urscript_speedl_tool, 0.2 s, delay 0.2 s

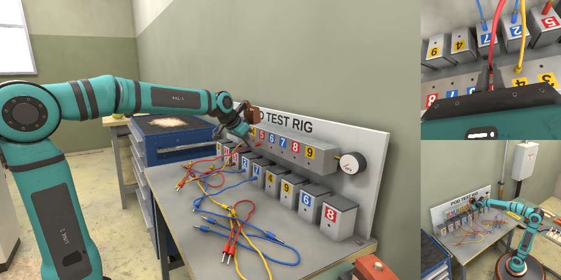R 156 285 898, 58 77 27, -42 0 91, 9. Camera 479, -1 28 96, 100 2 0

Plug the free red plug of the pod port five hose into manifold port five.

speedl(in_tool([-0.026, -0.004, 0.026, 0.00, 0.00, 0.00]), a=5)
rq_move(233)
